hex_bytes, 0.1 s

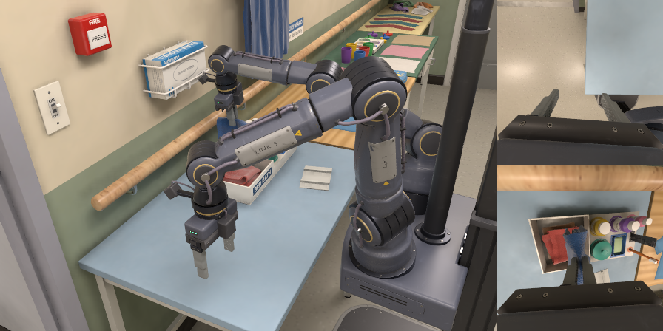R -76 596 1323, 9 98 17, 42 -20 89, 8. L -93 610 675, 0 100 0, 53 0 85, 81. Base. Camera 830, -2 50 86, 100 4 0

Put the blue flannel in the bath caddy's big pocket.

80382584C7F38147D7F4580080080080080080043C800800800
